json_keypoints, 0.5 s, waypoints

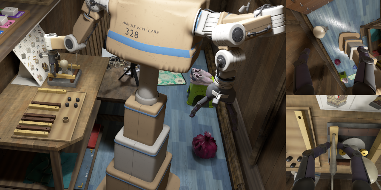R -68 -649 81, 0 4 -100, -94 -34 -1, 13, tips 0 -15 145, 0 15 146. L 400 392 468, 0 0 -100, 0 -100 0, 126, tips 0 75 146, 0 -74 147. Base. Camera 1243 452 1113, -76 -29 -57, -41 91 7
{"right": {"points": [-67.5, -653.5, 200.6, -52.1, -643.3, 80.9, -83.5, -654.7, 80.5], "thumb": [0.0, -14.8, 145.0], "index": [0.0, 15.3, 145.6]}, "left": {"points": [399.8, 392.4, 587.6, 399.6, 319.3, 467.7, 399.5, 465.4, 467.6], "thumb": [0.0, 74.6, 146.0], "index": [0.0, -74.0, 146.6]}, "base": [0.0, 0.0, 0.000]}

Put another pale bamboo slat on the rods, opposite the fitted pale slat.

{"right": {"points": [-67.2, -653.1, 198.6, -49.3, -642.3, 78.8, -86.2, -655.7, 78.5], "thumb": [0.0, -17.6, 145.2], "index": [0.0, 17.4, 145.7]}, "left": {"points": [400.0, 393.0, 587.5, 399.8, 319.8, 467.6, 399.8, 465.9, 467.4]}, "base": [0.0, 0.2, 0.000]}
